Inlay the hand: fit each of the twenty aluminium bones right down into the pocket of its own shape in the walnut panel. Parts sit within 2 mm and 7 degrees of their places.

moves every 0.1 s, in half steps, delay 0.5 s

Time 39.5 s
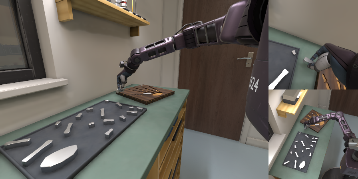C515 R479545425485598490444500583003t513527605i514548606m505537559r492534552l483534547e561483393

R552502563500574498500
R551508559500572498500
R545518550500564498500
R536528537502552500500
R525526523502534500500
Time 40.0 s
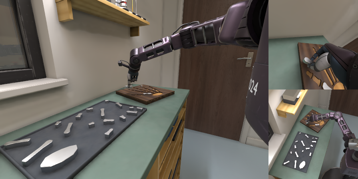C515 R490545443482598500504500600003t513527605i514548606m505537559r492534552l483534547e558483393

R517518513502520500500
R507508505500510500500
hold
R502498498
hold
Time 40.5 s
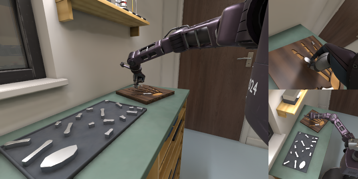C515 R501550456486599509555500584003t513527605i514548606m505537559r492534552l483534547e547486392

hold
R500498498
hold
hold
hold
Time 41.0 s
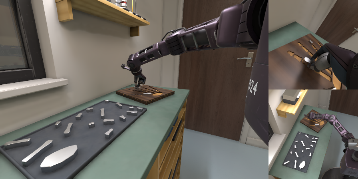C515 R502552458486599510560500580003t513527605i514548606m505537559r492534552l483534547e544489391

hold
hold
hold
R504496497
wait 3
R500508498500506498500
R500516498500510498500
R500518498
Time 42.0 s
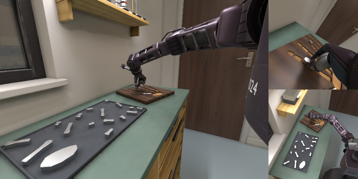C515 R502552458486599510560500580003t513527605i514548606m505537559r492534552l483534547e544489391

R500514498500504500500
R502510498
R501506496
hold
hold
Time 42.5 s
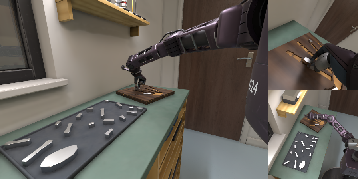C515 R503554458488599510563500577003t513527605i514548606m505537559r492534552l483534547e542490390

R502498498
hold
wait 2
Rt501503499i500498499m500500499
R502500498t500501500i500499500m500500499
Rt500498500i500502500m500500501
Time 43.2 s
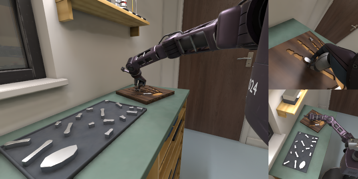C515 R503556458488599510564500577003t513527605i514548606m505537559r492534552l483534547e540492390

R502498498t500495500i500504500m500500501
Rt500489499i500512499r500500501l500500501
R500494498t500489499i499512499m500500502r500500502
R499484496t500491499i499507499
R499474494t500499500i499502500r500500502l500500501
R496466489500496502500t500503500i500499500m500500501
R488462480500492502500e520468506
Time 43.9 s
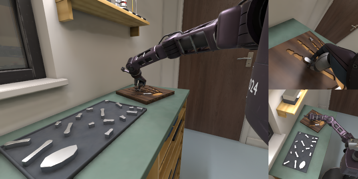C515 R503556458488599510564500577005t513526605i513550606m506537560r492534552l483534547e540492390

R469466461500484502500i500499500l500499501
R451474441503476504500
R434486418503466505500
R421492404504458507500
R415498397504456507500e502490500
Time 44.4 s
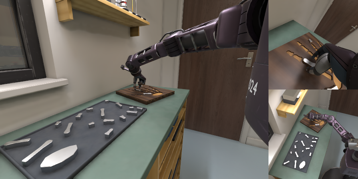C515 R502552457487599510564500577019t513516604i513560605m506536562r492534555l482534549e542490390

R413500396504456507500e487488497
R413500396502456508500e476490495
R415500397501456506500
R415498397500456508500
R416502399500456508500
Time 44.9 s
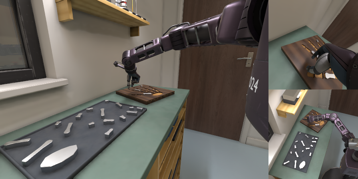C515 R489547442482598509544500590017t513519604i513560605m506536562r492534555l482533550e547484392

R414514400500456508500e452508486
R414526400500456508500e445508481
R426534411497462507500
R442532430497468505500
R462524453499478504500
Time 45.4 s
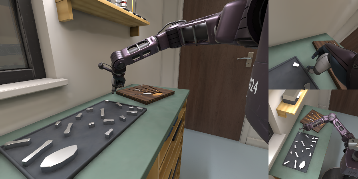C515 R467547416473596502507500600017t513519604i513560605m506536562r492534555l482533550e541482390

R477514470501488504500
R490506484500494502500
R497502495
hold
hold
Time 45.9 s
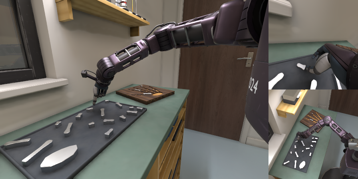C515 R447554393469595491472500596017t513519604i513560605m506536562r492534555l482533550e529485386

R502498498
hold
hold
R502510498t500503500i500496500
R502520498
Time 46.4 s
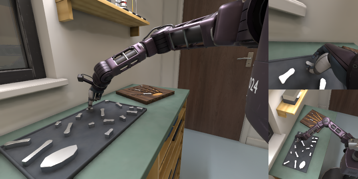C515 R444556389469594489467500594017t513519604i513560605m506536562r492534555l482533550e527487384

R502522498t500503500i500495500
R500512498t500503500i500495500
Rt500503500i500495500
Rt500503500i501495500
Rt500503500i501495500
Rt500503500i501495500
Rt499503500i500495500
Rt499503500i500495500
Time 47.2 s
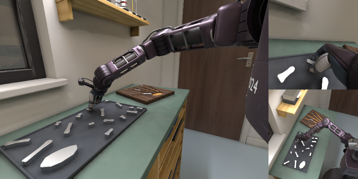C515 R444559389469594489467500594012t513522604i513555605m506536562r492534555l482533550e526489384

R502488498t500501500i500498499
R502478500t501503499i501497498m500500499r500500499l500500499
R506466507500502500500t501506499i501495498m500500498r500500498l500500498
R514462518500506500500m500500497e516474509
R529458539500516500500r500500498
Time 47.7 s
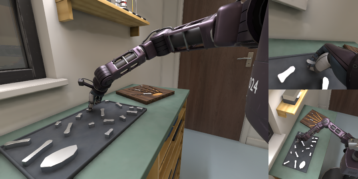C515 R444560389469594489467500594004t513526604i514548606m506536562r492534555l482533550e526489384

R545460560500524500500
R560466583500532500500m500500499l500501499
R570468598500538500500e551488518
R574476607500542500500e546490515
R576484607500544500500e541496512
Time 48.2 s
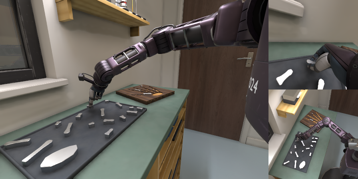C515 R445554391468594489468500595003t513526604i514547605m506537560r492534554l482533548e528486385

R576492607502544500500e535502509
R576496607502544500500e526508507
R576498607502542500500e519506504
R576500607500542500500
R574502607500542500500
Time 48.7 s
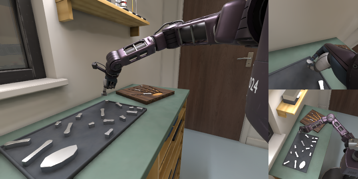C515 R460546413467594498496500600003t513527605i514547606m506537559r492534552l482534547e540482390

R573508605500542500500
R562518589502536500500
R550528571502530500500
R532526546502520498500
R520518526502512500500
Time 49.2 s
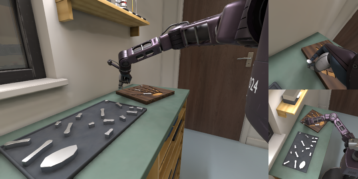C515 R477545438468594509529500596003t513527605i514547606m506537559r492534552l482534547e546483391

R508508511
R505502503502502500500
hold
hold
hold
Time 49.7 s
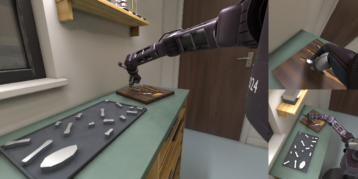C515 R493550463473594519558501581003t513527605i514547606m506537559r492534552l482534547e539491389

hold
hold
R502508500498506498500
R502516500494512499500
R500520498
